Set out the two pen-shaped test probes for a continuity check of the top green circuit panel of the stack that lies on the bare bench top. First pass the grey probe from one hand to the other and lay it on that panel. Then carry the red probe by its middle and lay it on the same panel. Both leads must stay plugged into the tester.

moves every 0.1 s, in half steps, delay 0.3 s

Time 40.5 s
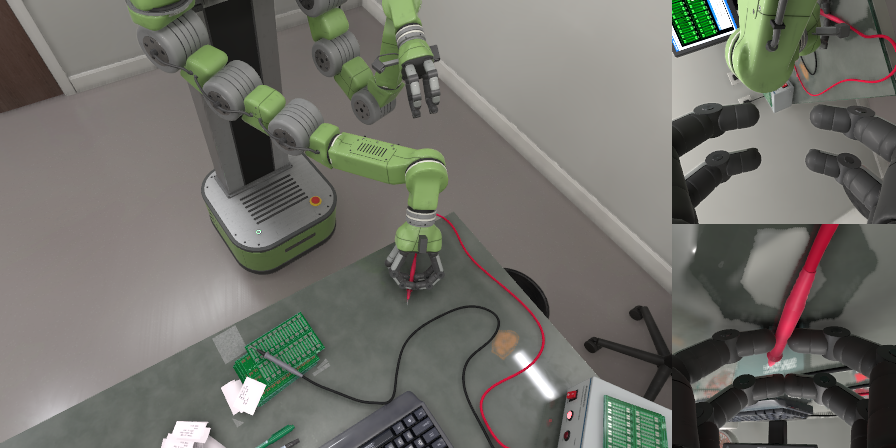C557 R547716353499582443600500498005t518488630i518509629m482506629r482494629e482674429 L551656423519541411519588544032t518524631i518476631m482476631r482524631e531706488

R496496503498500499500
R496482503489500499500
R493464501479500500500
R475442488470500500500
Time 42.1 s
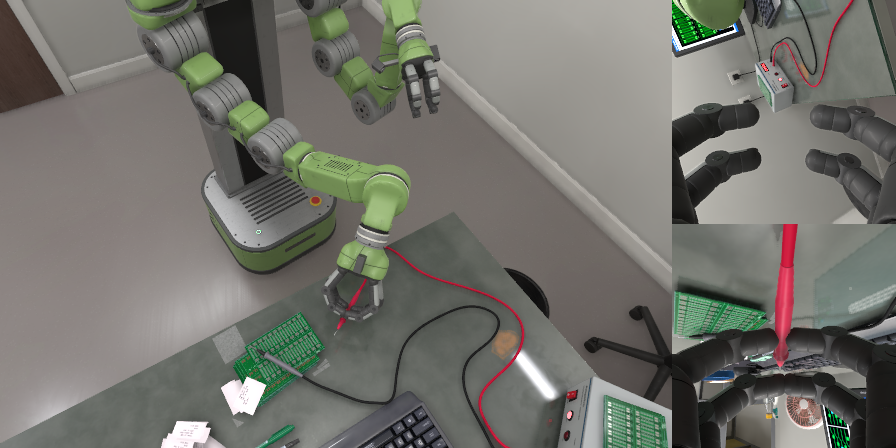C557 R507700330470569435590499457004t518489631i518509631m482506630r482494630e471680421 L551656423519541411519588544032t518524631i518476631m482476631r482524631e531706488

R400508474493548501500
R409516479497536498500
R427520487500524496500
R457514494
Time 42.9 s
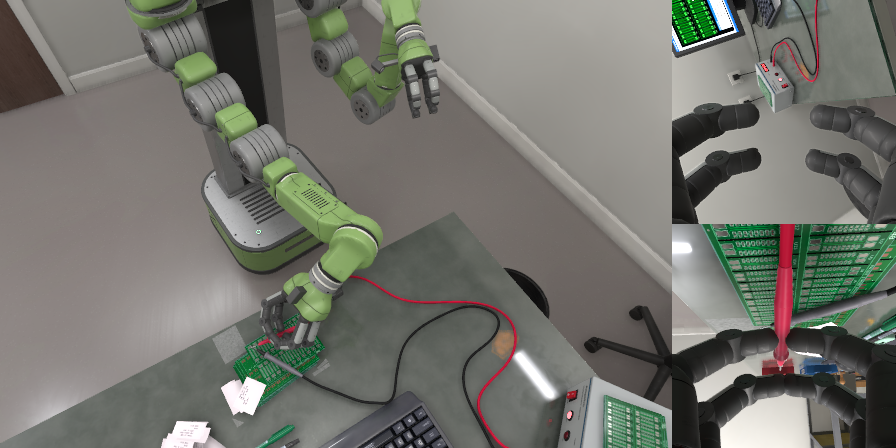C557 R475705321441567456557496418004t518489631i518509631m482506630r482494630e464672409 L550656423519541411519588544032t518524631i518476631m482476631r482524631e531706488

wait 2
R513506510508498491500
R528516516512498482500
R526526515514498478500
R515532511512498482500
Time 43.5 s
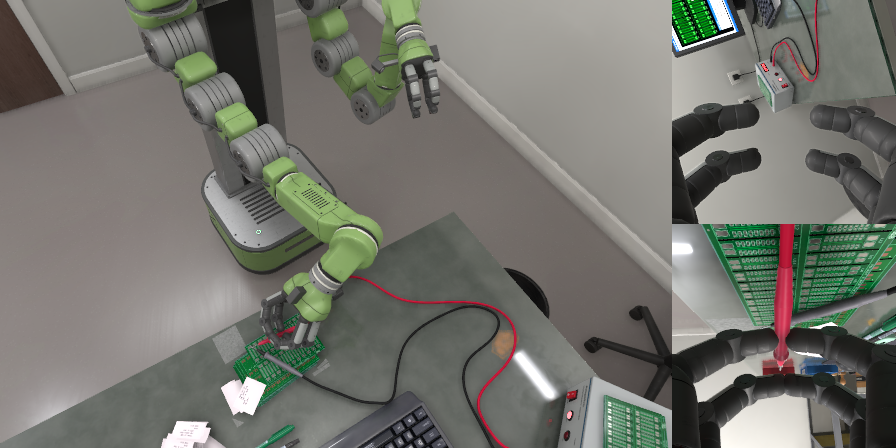C557 R475705321441568456557496418004t518489631i518509631m482506630r482494630e464672409 L550656423519541411519588544032t518524631i518476631m482476631r482524631e531706488

R503528506509498489500
R500520504
R498510503501500498500
hold
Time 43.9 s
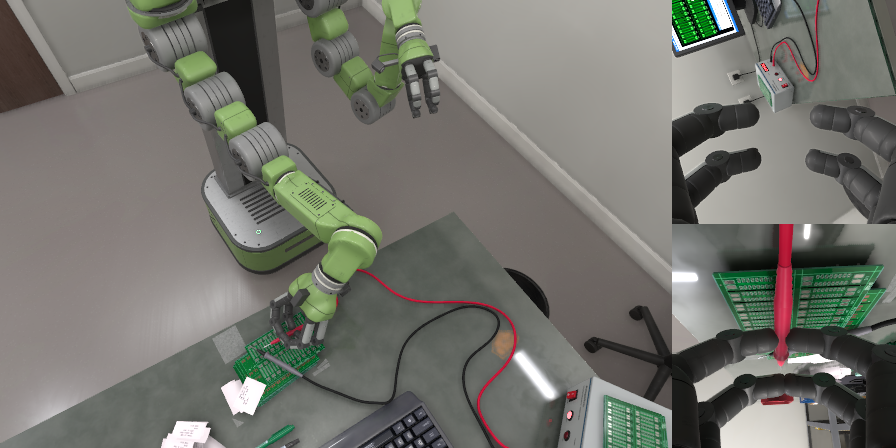C557 R480710323451578462558496418004t518489631i518509631m482506630r482494630e464670408 L551656423519541411519588544032t518524631i518476631m482476631r482524631e531706488

hold
hold
Rt500508495i500489493m500489494r500511494
Rt500503498i500496498m500496498r500504498
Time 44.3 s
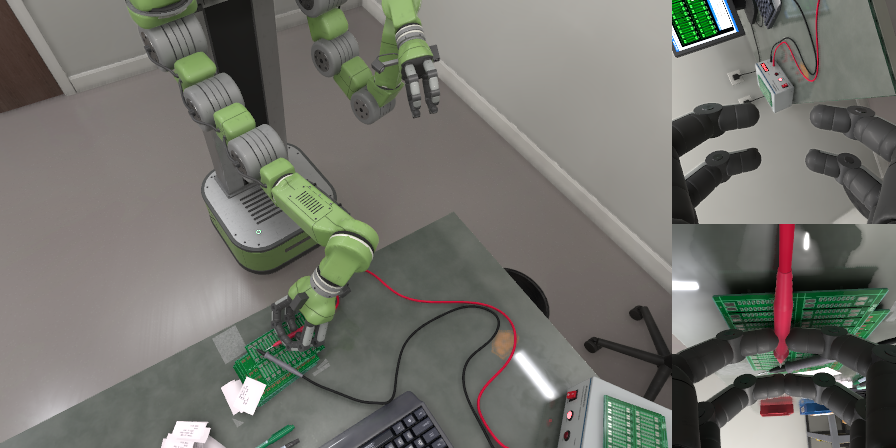C557 R481713324453580463558496418004t518489631i518509631m482506630r482494630e463671408 L550656423519541411519588544032t518524631i518476631m482476631r482524631e531706488

Rt500499500i500501500m500501500r500499500
Rt500498500
Rt500497500i500502500m500502500r500498500
Rt500497500i500503500m500502500r500498500
Rt500495500i500506500m500507500r500493500
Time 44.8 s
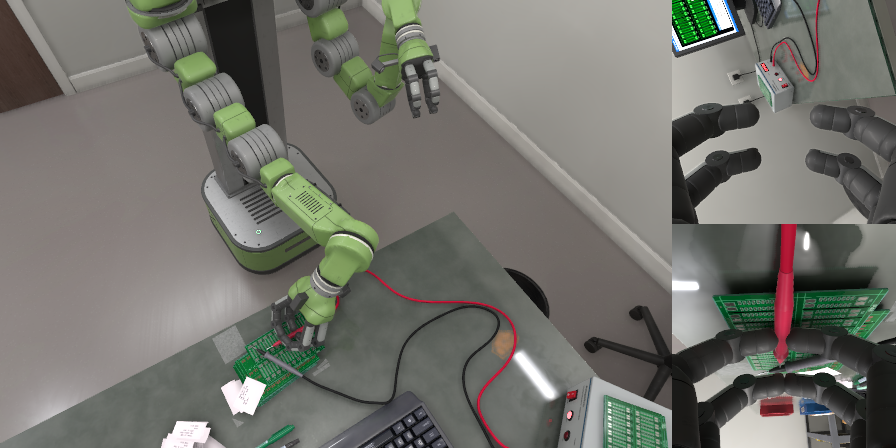C557 R481713324453580463558496418005t518489631i518510631m482507630r482493630e463671408 L550656423519541411519588544032t518524631i518476631m482476631r482524631e531706488

Rt500495500i500507500m500509500r500491500
Rt500497500m500508500r500492500
Rm500505500
hold
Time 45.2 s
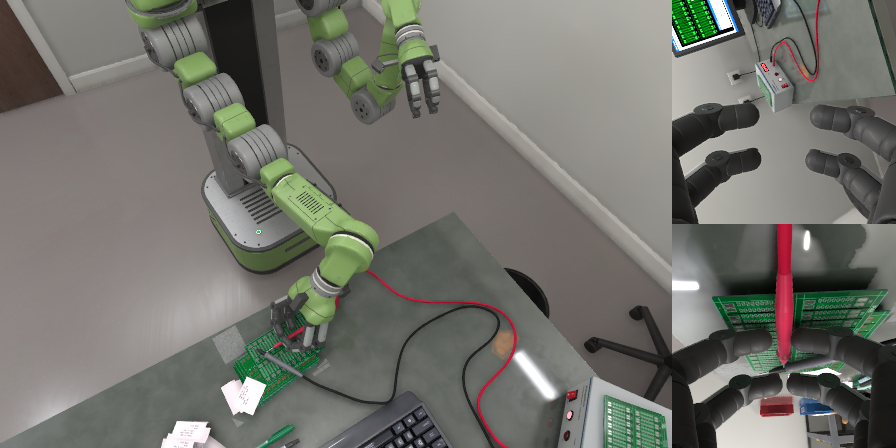C557 R481713324453580463558496418014t518484631i518514631m482511630r482489630e463671408 L550656423519541411519588544032t518524631i518476631m482476631r482524631e531706488

Rr500499500
R499494502
R499474502
R495452504
R471436502
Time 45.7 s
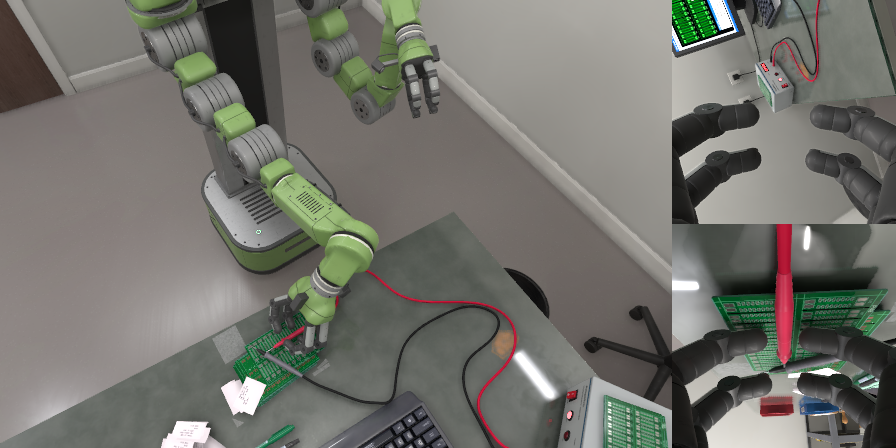C557 R481713324453580463558496418020t518482631i518518631m482517630r482483630e463671408 L550656423519541411519588544032t518524631i518476631m482476631r482524631e531706488

R442432497
R415442492
R400456490e454532488 Le499500502
R394466489
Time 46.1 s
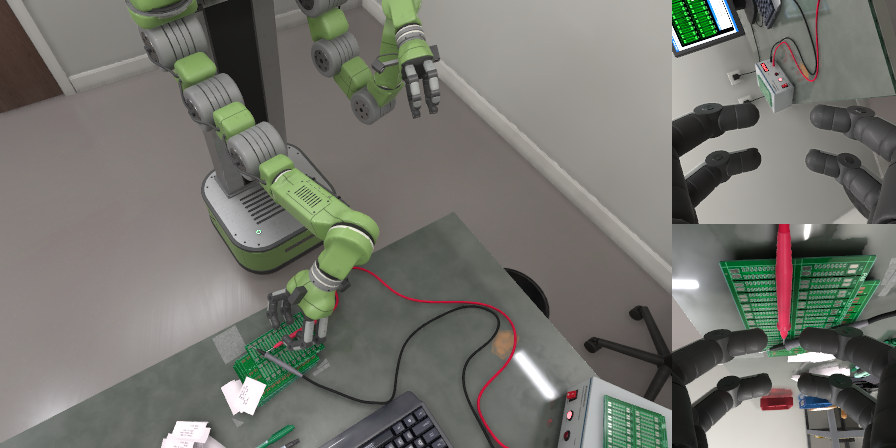C557 R479705324453580463558496419020t518482631i518518631m482517630r482483630e462670407 L551656423519541411519588544032t518524631i518476631m482476631r482524631e531706488

R397468488
R405470490
R417476493
R449486497
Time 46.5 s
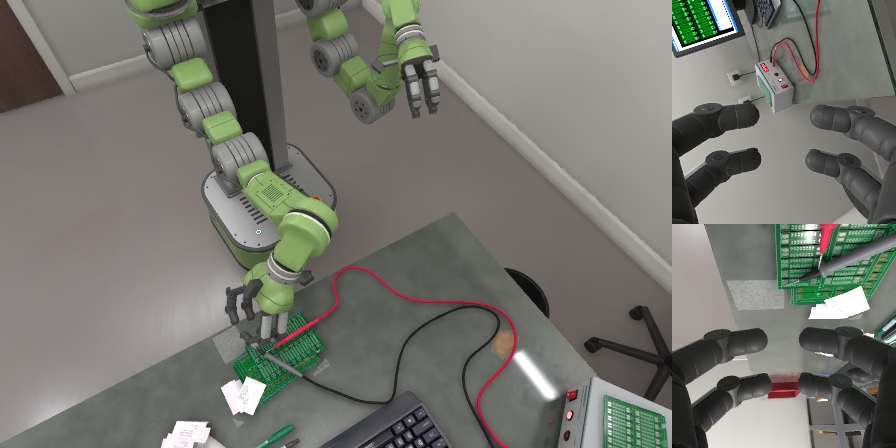C557 R460695321453580463558496419020t518482631i518518631m482517630r482483630e453676406 L550656423519541411519588544032t518524631i518476631m482476631r482524631e530706488

hold
R499498502
hold
hold
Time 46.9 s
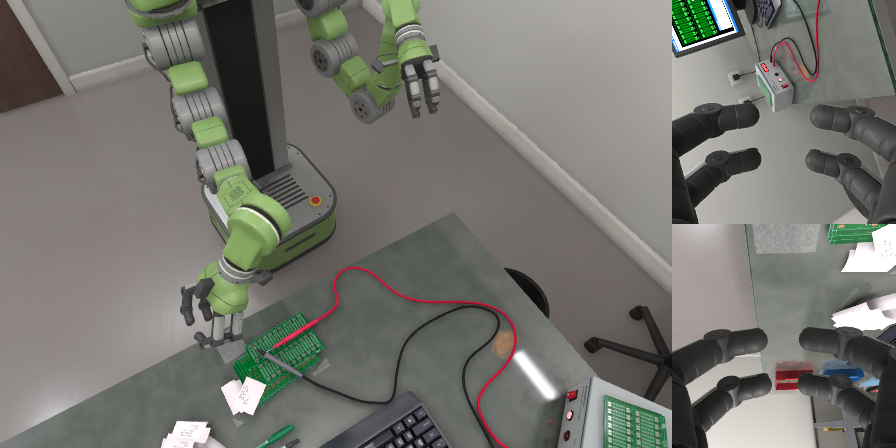C557 R445691319453580463558496419020t518482631i518518631m482517630r482483630e445678404 L550656423519541411519588544032t518524631i518476631m482476631r482524631e530706488

L498498503
hold
hold
hold
